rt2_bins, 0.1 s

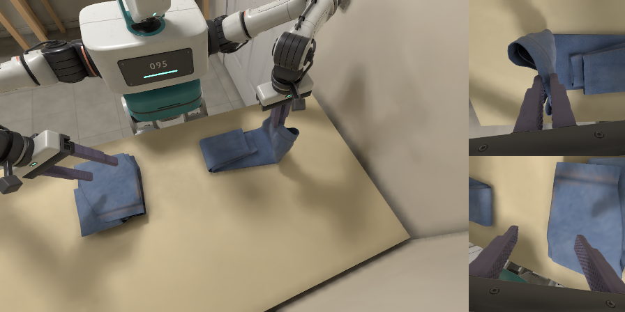R 358 -230 935, 0 50 -86, -4 -86 -50, 85. L 395 286 976, 0 17 -99, -4 -98 -17, 10. Base. Camera 704 -29 1521, -40 24 -89, 37 93 9

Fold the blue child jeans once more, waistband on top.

0 128 128 128 128 128 128 85 128 123 126 127 128 128 244 128 128 128
